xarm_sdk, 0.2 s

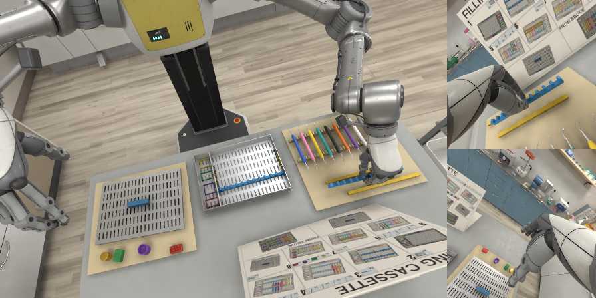R 681 -206 395, 0 0 -100, 100 0 0, 104, tips 9 -10 133, 25 112 135, 7 113 135, -11 113 131. L 705 441 65, 0 0 -100, -100 -2 0, 0, tips 17 -41 134, 18 -62 135, 7 -47 73, -11 -44 65. Base. Camera 882 85 721, -50 -2 -87, 21 97 -15
right.set_servo_cartesian([680.7, -206.4, 394.8, -179.9, 0.1, 90.0])
right.set_gripper_position(850)
right.move_thumb(8.8, -10.0, 133.1)
right.move_index(24.9, 112.2, 134.9)
right.move_middle(6.5, 112.7, 135.3)
right.move_ring(-11.4, 113.1, 131.3)
left.set_servo_cartesian([705.4, 441.3, 64.7, 180.0, -0.1, -89.1])
left.set_gripper_position(0)
left.move_thumb(16.9, -40.7, 134.0)
left.move_index(17.6, -61.9, 135.3)
left.move_middle(6.7, -47.4, 73.1)
left.move_ring(-10.6, -43.8, 64.7)
base.move(0.0, 0.0, 0.0)

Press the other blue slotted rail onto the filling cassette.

right.set_servo_cartesian([680.1, -206.7, 395.0, -179.9, 0.1, 90.0])
left.set_servo_cartesian([684.5, 402.0, 73.0, 180.2, 0.4, -89.1])
left.move_thumb(17.8, -52.0, 130.3)
left.move_index(18.9, -51.9, 131.5)
left.move_middle(6.7, -47.4, 70.5)
left.move_ring(-10.7, -44.9, 62.1)
